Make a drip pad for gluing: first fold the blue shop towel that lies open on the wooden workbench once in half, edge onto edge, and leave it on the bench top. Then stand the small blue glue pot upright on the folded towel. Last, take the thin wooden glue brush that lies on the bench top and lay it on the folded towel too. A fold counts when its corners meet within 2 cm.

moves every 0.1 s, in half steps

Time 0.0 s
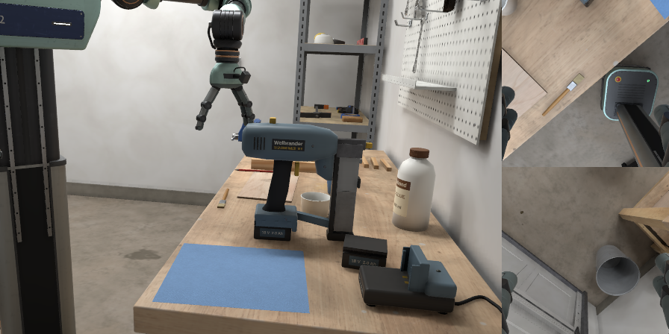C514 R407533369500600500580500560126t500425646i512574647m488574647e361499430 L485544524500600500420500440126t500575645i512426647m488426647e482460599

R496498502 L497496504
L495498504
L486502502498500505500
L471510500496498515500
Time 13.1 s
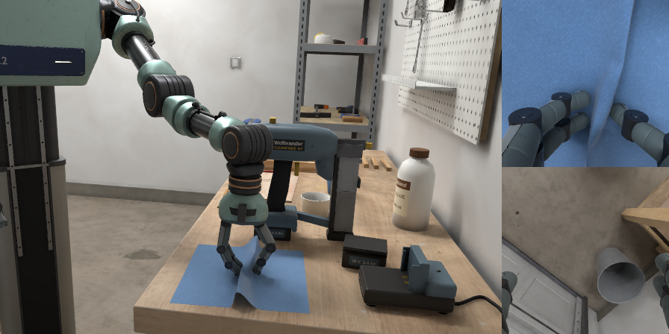C514 R406555369500600500580500560126t500425646i512574647m488574647e361521430 L498599440498600500600502493017t500532645i512497646m488497646e453526503

Lt500498500i500501499m500501499
Lt500494499i500502498m500502498
Lt500491499i500504498m500504498
hold
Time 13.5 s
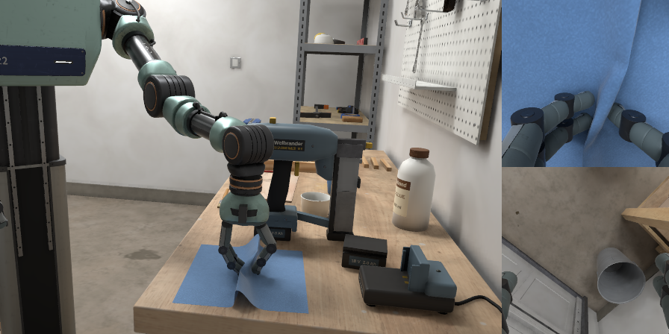C514 R407555369500600500580500560126t500425646i512574647m488574647e361521430 L499600440498600500600502493009t500527644i512501645m488501645e453527503

hold
Lt500496500i500502500m500502500
Lt500496500i500502500m500502500
Li500502500m500502500
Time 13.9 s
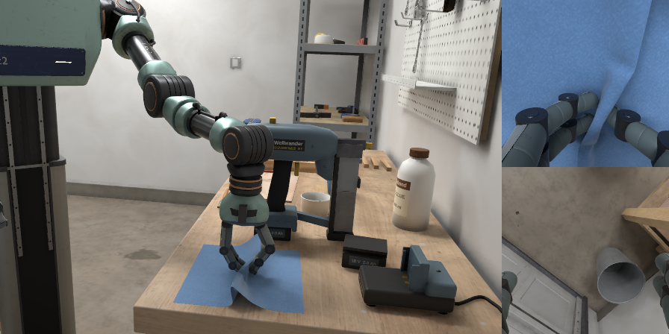C514 R406555369500600500580500560126t500425646i512574647m488574647e361521430 L498600440498600500600502493002t500523644i512504644m488503644e453527503

Lt500497500i500502500m500502500
Lt500497500m500502500
hold
hold
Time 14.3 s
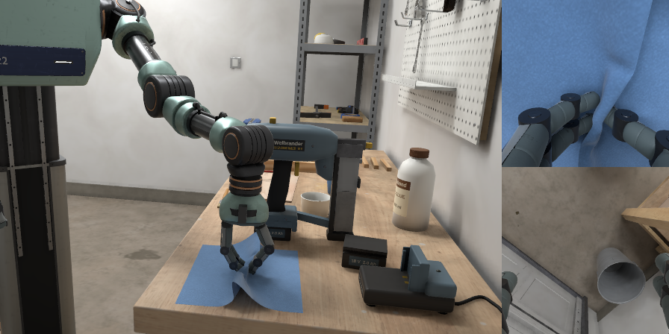C514 R406555369500600500580500560126t500425646i512574647m488574647e361521430 L498600440498600500600502493000t500521643i512505644m488505644e453527503

Lt500498500
hold
hold
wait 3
L493490508
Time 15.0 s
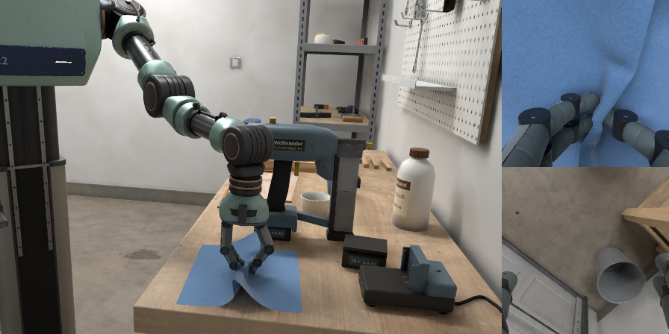C514 R406555369500600500580500560126t500425646i512574647m488574647e361521430 L498600440498600500600502493000t500520643i512505644m488505645e453527503

L493470508
L497444504t500498500m500501499
L499428503i500501499
L502422504499500498500
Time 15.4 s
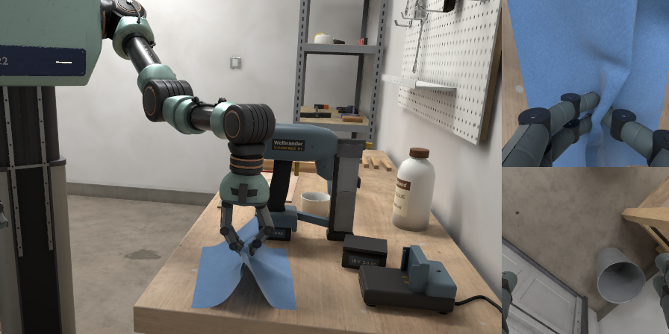C514 R407555369500600500580500560126t500425646i512574647m488574647e361521430 L498588440497600500600503493000t500519644i512505644m488505644e452529505

L504422505
L511422504501500497500
L517426503500500496500
L531436501498500492500
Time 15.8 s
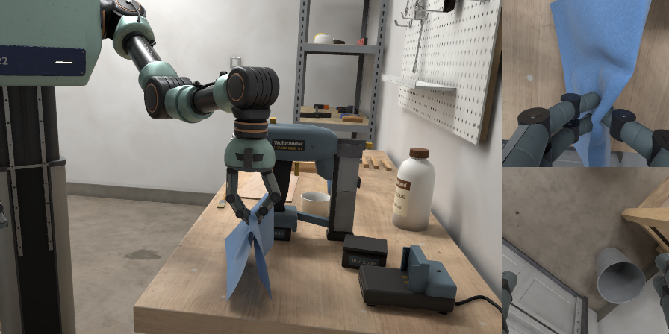C514 R407555369500600500580500560126t500425646i512574647m488574647e361521430 L501573440500600500600500493000t500519644i512505644m488505644e453527504

L547446502499502489500t500499500
L559464503500502487500
L565482503499500485500
L570496503499500483500
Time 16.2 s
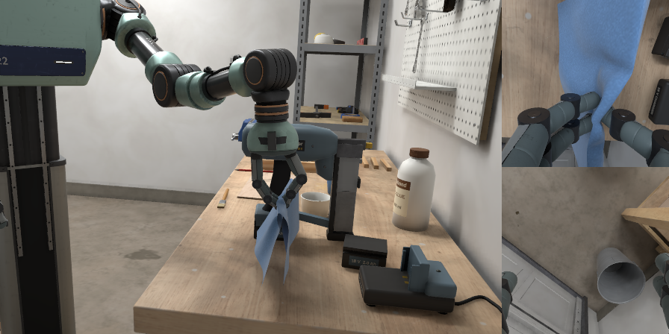C514 R407555369500600500580500560126t500425646i512574647m488574647e361521430 L515567440510599500599490492000t500519644i512505644m488505644e458520503

L570506503498500481500
L562514504498500481500
L550514503499500483500
L528508502
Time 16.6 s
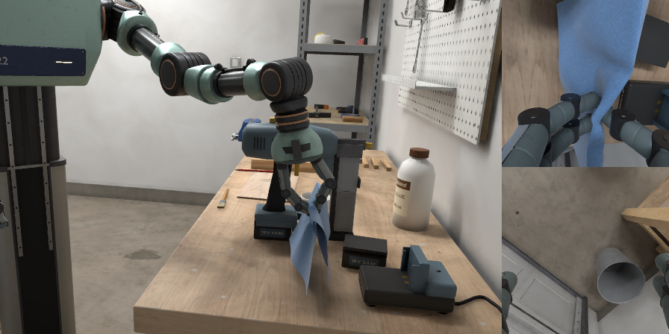C514 R407555369500600500580500560126t500425646i512574647m488574647e361521430 L528570440522598499597478492000t500519644i512505644m488505644e462513502

L508500503
hold
hold
hold
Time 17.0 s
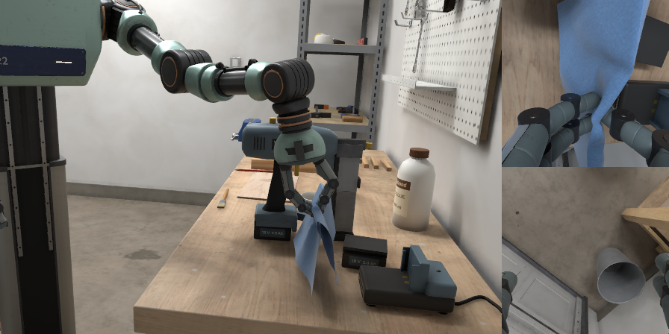C514 R407555369500600500580500560126t500425646i512574647m488574647e361521430 L529570440522597499597478492000t500519644i512505644m488505644e463512502

hold
L495498504
L494500507
hold
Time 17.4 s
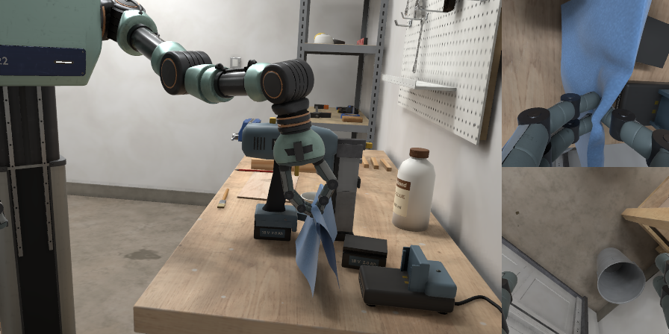C514 R407555369500600500580500560126t500425646i512574647m488574647e361521430 L528570441522597499597478492000t500519644i512505644m488505644e463513502

hold
L497496504
hold
hold
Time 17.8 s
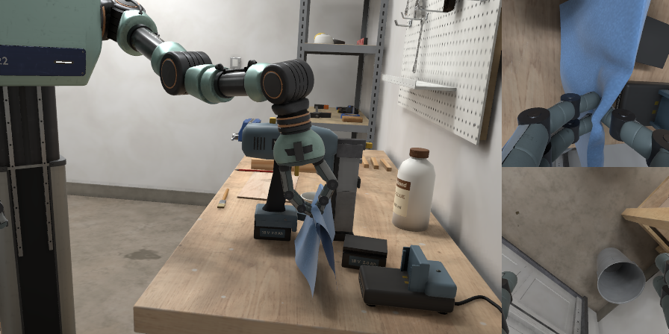C514 R407555369500600500580500560126t500425646i512574647m488574647e361521430 L529570441522597499597478492000t500519644i512505644m488505644e463513502

hold
hold
L467508505
L437520507
L417528510
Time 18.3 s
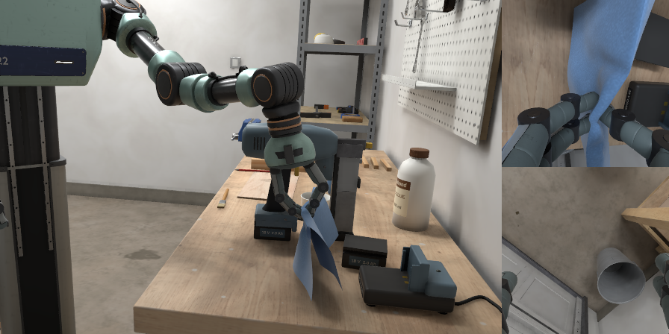C514 R407555369500600500580500560126t500425646i512574647m488574647e361521430 L522573441522597498597478492000t500519644i512505644m488505644e459522504

L414522509
L411526508
L416532509501500502500
L423544510
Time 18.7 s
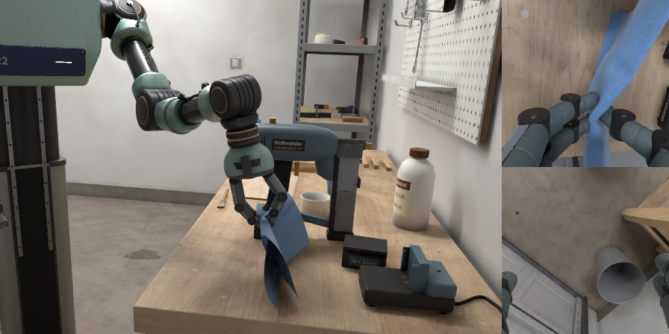C514 R407555369500600500580500560126t500425646i512574647m488574647e361521430 L504579442522597498597478492000t500519644i512505644m488505644e446536508

L433554507500500504500
L437562507
L445562506
L452556507
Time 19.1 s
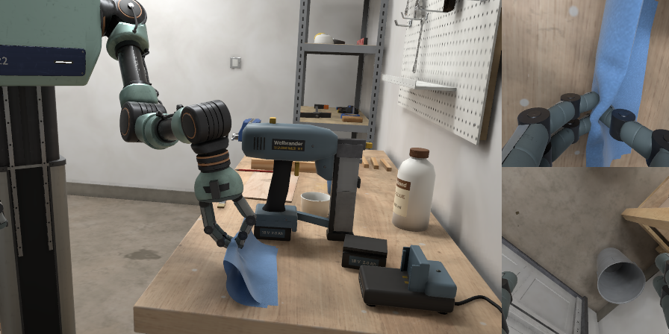C514 R407555369500600500580500560126t500425646i512574647m488574647e361521430 L491591444520598498598480492000t500519644i512505644m488505644e435544511

L460544505501500502500
L478524504
L492506502
hold
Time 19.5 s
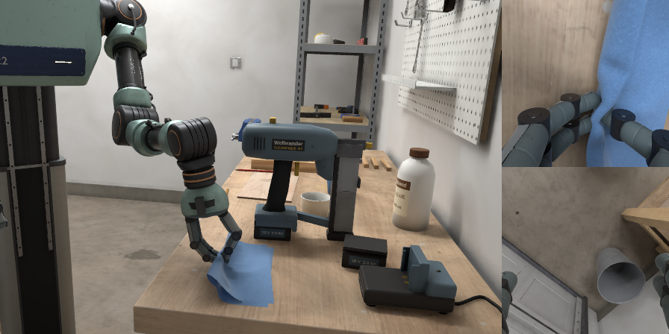C514 R407555369500600500580500560126t500425646i512574647m488574647e361521430 L486598444520598499598480492000t500519644i512505644m488505644e431546512

L499498503
hold
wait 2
L503498501
hold
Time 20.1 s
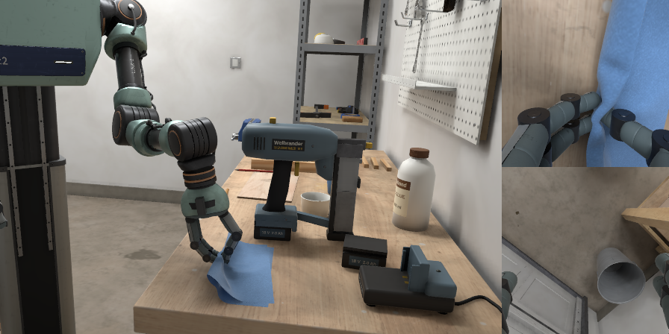C514 R407555369500600500580500560126t500425646i512574647m488574647e361521430 L486598444520598499598480492000t500519644i512505644m488505644e431546512

hold
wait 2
Li500499500m500499500
Lt500501500i500491502m500491502
Lt500504501i500478503m500478503
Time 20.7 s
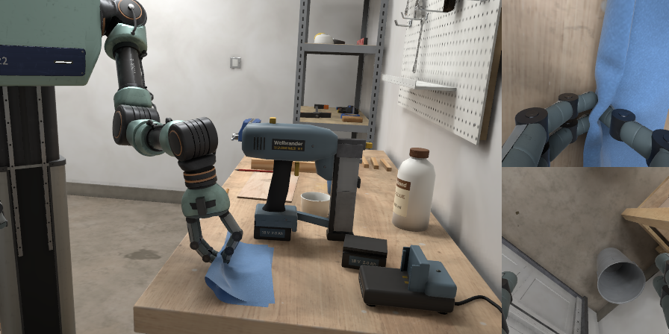C514 R407555369500600500580500560126t500425646i512574647m488574647e361521430 L486598444520598499598480492001t500519644i512501645m488501645e431546512

Lt500506501i500473502m500474502
Lt500505502m500478501
hold
Lm500494500
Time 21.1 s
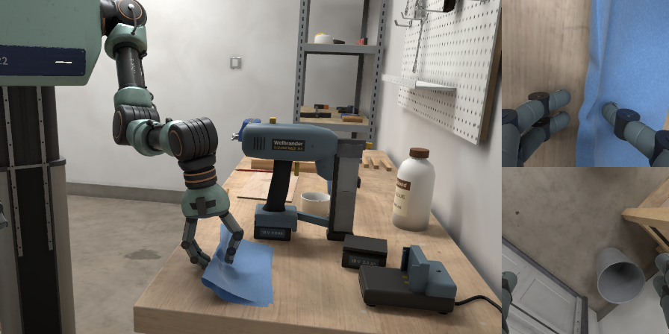C514 R407555369500600500580500560126t500425646i512574647m488574647e361521430 L486598444520598499598480492030t500525646i512477646m488477646e431546512

Lt500501500
L496496502499500503500
L488490503500500509500
L482486504501500517500
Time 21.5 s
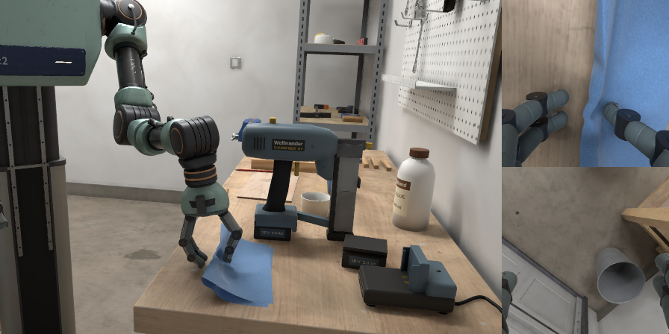C514 R407555369500600500580500560126t500425646i512574647m488574647e361521430 L484597444515599499599485492032t500525646i512476646m488476646e432546512

L476492505502500523500
L476502505500500524500
L482514504500500524500
L490516502502500519500
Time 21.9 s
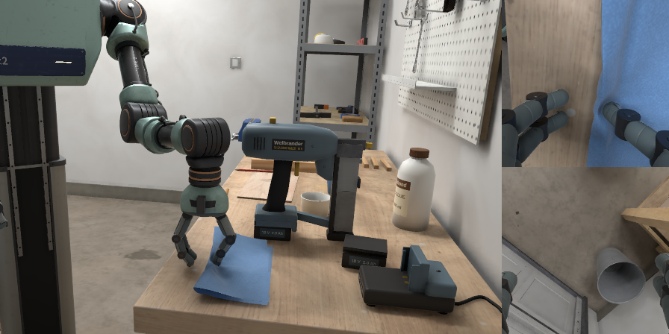C514 R407555369500600500580500560126t500425646i512574647m488574647e361521430 L480598444498600500600502492032t500525646i512476646m488476646e436544511

L495510503501500511500
L496498502
L497480504500500500500
L499462503500500496500
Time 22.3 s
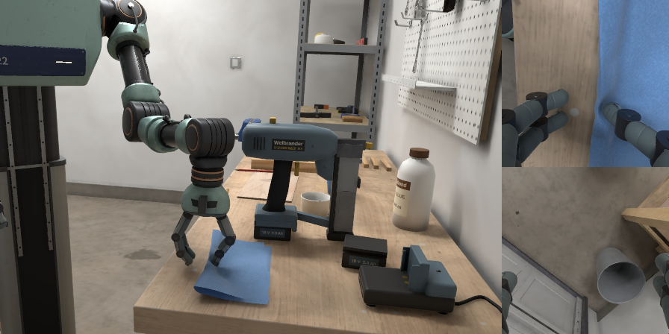C514 R407555369500600500580500560126t500425646i512574647m488574647e361521430 L480597445496600501600504492032t500525645i512476646m488476646e438543511

L501450502498500492500
L499446503499500489500
L498448501499500489500
L498460501500500491500
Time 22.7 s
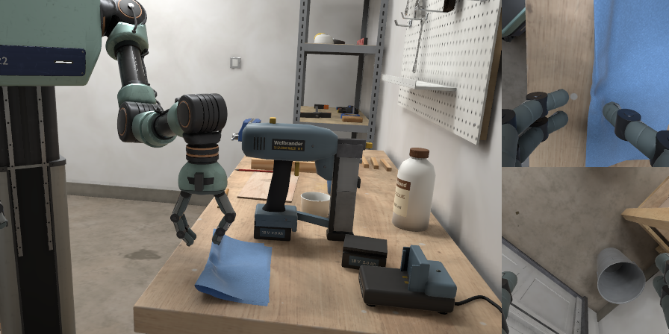C514 R407555369500600500580500560126t500425646i512574647m488574647e361521430 L480586444503600500600497492032t500525645i512476646m488476646e435544510

L501478502
hold
hold
L499500503499500498500
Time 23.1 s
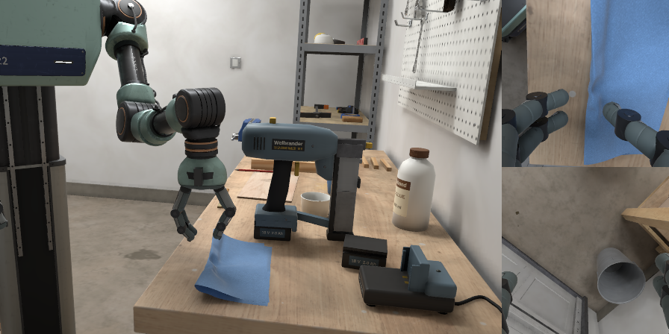C514 R407555369500600500580500560126t500425646i512574647m488574647e361521430 L480585444504600500600496492032t500525645i512476646m488476646e434543509

hold
hold
L511498508501470497500
L524500513503438492500
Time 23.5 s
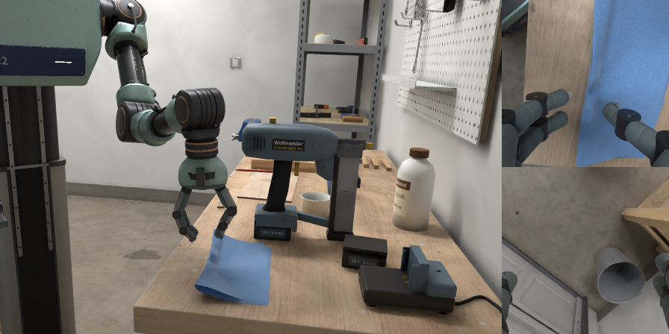C514 R406555369500600500580500560126t500425646i512574647m488574647e361521430 L482585445507600501600493507032t500525645i512476646m488476646e434543510

L532500516502424490500
L530500517501424488500
L528498518500426487500
L529498520500424487500
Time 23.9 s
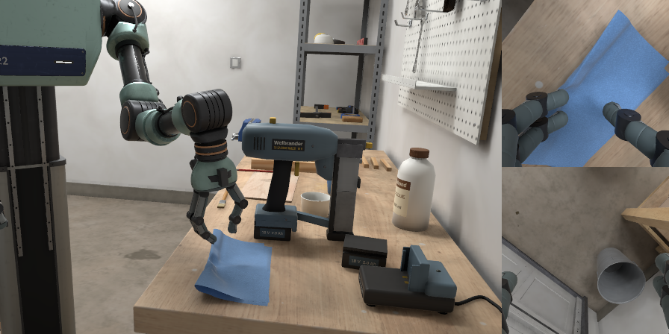C514 R407555369500600500580500560126t500425646i512574647m488574647e361521430 L489585448513599508580485558032t500525645i512476646m488476646e437542509

L528498518499424487500
L528498518496424486500
L526498519495426485500
L527498520495424485500
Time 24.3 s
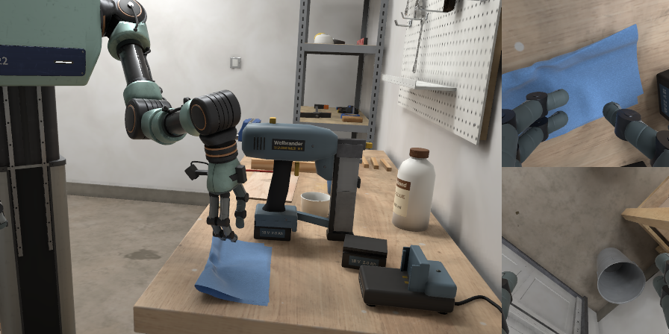C514 R407555369500600500580500560126t500425646i512574647m488574647e361521430 L495585452517598514536481592032t500525645i512476646m488476646e440541509

L525498521495424485500
L525498519495426485500
L523500520497426484500
L524500522496426482500
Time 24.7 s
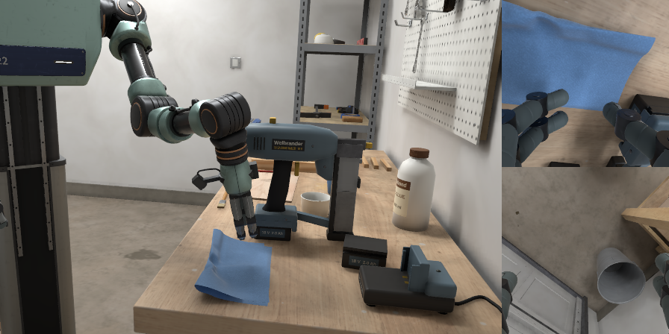C514 R407555369500600500580500560126t500425646i512574647m488574647e361521430 L500585456519596521481483597032t500525645i512476646m488476646e443539509

L522504523495424480500
L520506524495424480500
L519506526495426480500
L518508529495426480500
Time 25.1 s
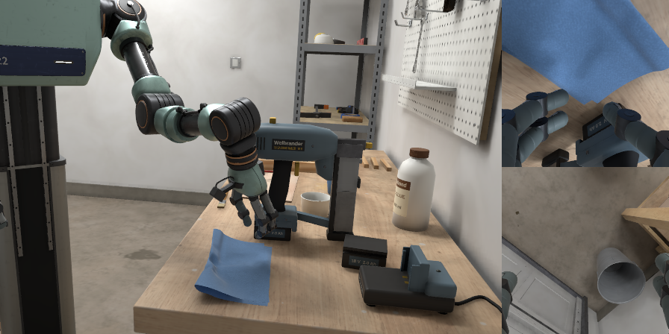C514 R407555369500600500580500560126t500425646i512574647m488574647e361521430 L505587461519594528431492572032t500525645i512476646m488476646e446538509

L514512531497426479500
L513512532499426478500
L510512531501430478500
L509512529500438480500
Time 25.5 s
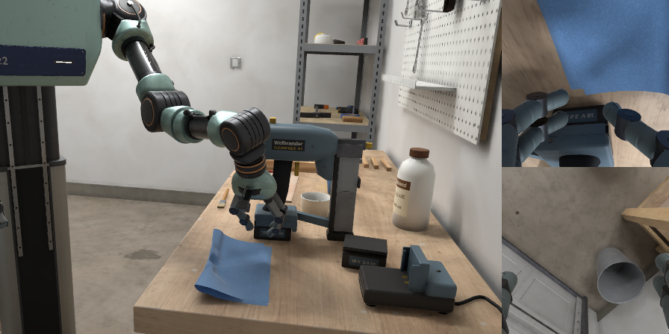C514 R407555369500600500580500560126t500425646i512574647m488574647e361521430 L508590468516591537404506528032t500525645i512476646m488476646e450536510

L504508518499464489500
L500502509500486496500
hold
hold
hold
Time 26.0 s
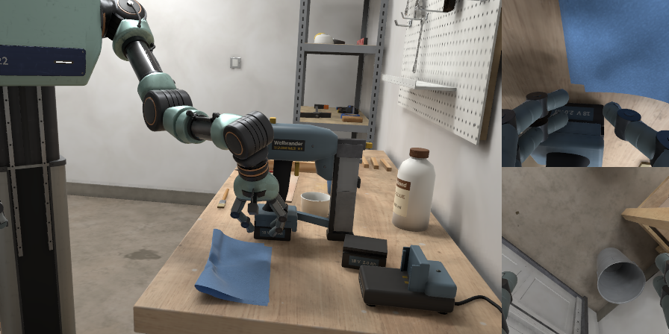C514 R407555369500600500580500560126t500425646i512574647m488574647e361521430 L509591469515591539402509517032t500525645i512476646m488476646e451535510

hold
L500510509499504498500t500499500i500501500m500501500
L502524514497506495500t500495499i500503499m500503499
L503530516499504494500t500499500i500501500m500501500
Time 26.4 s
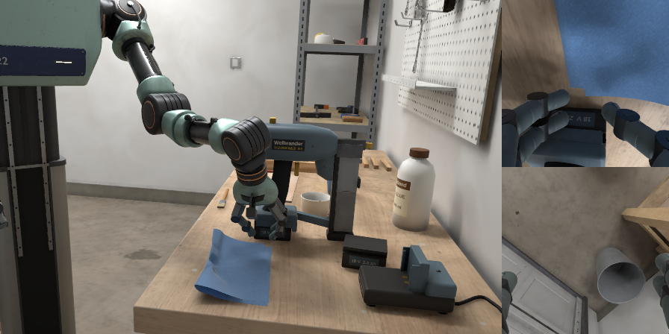C514 R407555369500600500580500560126t500425646i512574647m488574647e361521430 L509595471518591538403512519028t500523645i512478646m488477646e450538512

L501526513500504496500t500496499i500503500m500503500
L500514509t500499501i500502501
Lt500498500i500501500m500501500
L499498503t500500501m500501500
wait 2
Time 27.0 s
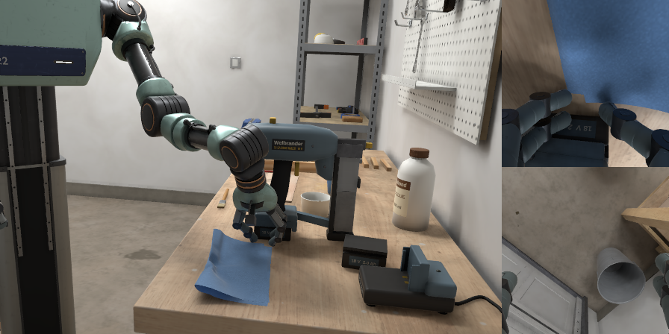C514 R407555369500600500580500560126t500425646i512574647m488574647e361521430 L510598472520590538403513521025t500522646i512479646m488479646e449539513

L498500501
L497504499
L496506500
L496504502
